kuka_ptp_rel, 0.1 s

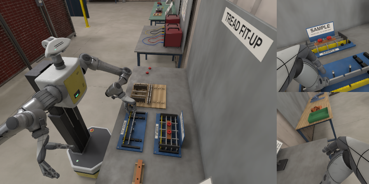R joints -46 74 78 140 -113 99 -39, 340 -532 315, 78 3 -62, -19 -94 -29, 104, tips 9 -10 133, 25 112 135, 7 113 135, -11 113 131. L joints 52 33 -72 131 14 -90 108, 528 -41 95, 10 -38 -92, -99 -7 -8, 2, tips 16 -37 133, 17 -64 135, 7 -47 79, -11 -43 71. Torso joints 747. Base. Camera 730 -753 959, -14 74 -66, 99 16 -3

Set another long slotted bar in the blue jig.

R: PTP_REL {A1 -0.01, A2 -0.03, A3 0.00, A4 -0.05, A5 0.00, A6 -0.03, A7 -0.06}
L: PTP_REL {A1 -0.53, A2 3.34, A3 1.23, A4 0.72, A5 1.76, A6 1.75, A7 -1.49}
L: GRIP(0.0)
L: SET_thumb({thumb_x 0.3, thumb_y 0.9, thumb_z 0.1})
